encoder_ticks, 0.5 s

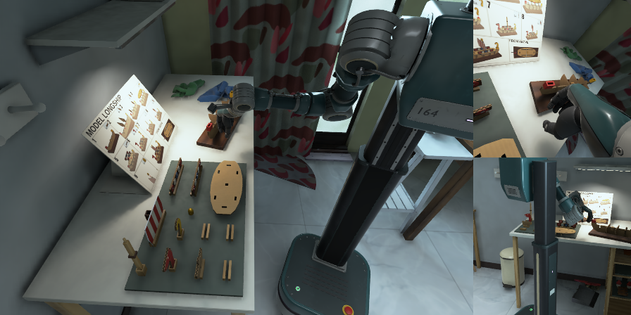R joints -42 1 72 118 6 -85 70, -50 -561 122, 3 -2 -100, -62 -79 0, 24, tips 15 28 125, 21 67 125, 4 66 125, -12 67 122, -28 69 109. Torso joints 795. Base. Camera 653 -196 695, -68 -30 -67, -41 91 1
1575,2054,2864,3394,2118,1081,2840,24,15,28,125,21,67,125,4,66,125,-12,67,122,-28,69,109,795,0,0,2048

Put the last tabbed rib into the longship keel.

1617,2074,2696,3480,2037,1062,2823,24,15,28,124,21,67,125,4,66,125,-13,68,122,-28,69,109,795,0,0,2048
